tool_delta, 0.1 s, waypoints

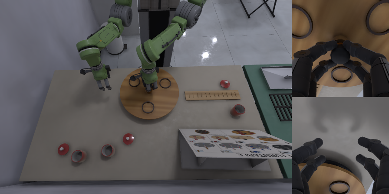R -246 680 419, 0 100 0, -19 0 98, 61, tips 18 -38 146, 18 39 146, -18 38 147, -18 -38 146. L -2 663 384, 0 100 0, -37 0 93, 8, tips 20 11 146, 18 -13 146, -18 -12 145, -18 12 145. Base. Camera 774, -3 90 43, 100 3 0

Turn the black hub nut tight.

R500500499500500500501t500500500i500500500m500500500r500500500 L501500499500500500492t499499500i500503499m501502499r501498499 B500500500
